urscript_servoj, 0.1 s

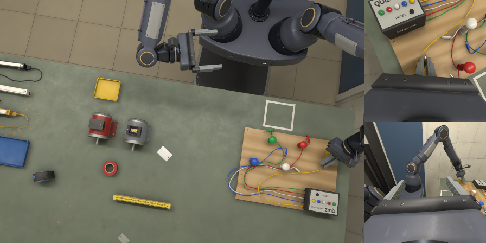R joints 26 9 5 113 47 107 47, 290 -158 1151, -30 95 -7, 95 30 5, 110. L joints 5 39 -34 94 58 37 76, 552 371 869, 49 -25 -84, -46 -89 0, 6. Torso joints 496. Base. Camera 674 -182 2056, -14 -4 -99, -21 98 -1
servoj([0.4594, 0.1530, 0.0889, 1.9681, 0.8167, 1.8731, 0.8195]) # right
rq_move(0) # right
servoj([0.0904, 0.6748, -0.5923, 1.6405, 1.0146, 0.6490, 1.3299]) # left
rq_move(240) # left
set_torso([0.496])
set_base([0.000, 0.000, 0.0000])

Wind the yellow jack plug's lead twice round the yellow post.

servoj([0.1790, 0.6903, -0.5969, 1.5560, 1.0013, 0.7300, 1.3063]) # left
rq_move(255) # left
set_base([0.000, 0.000, -0.0002])
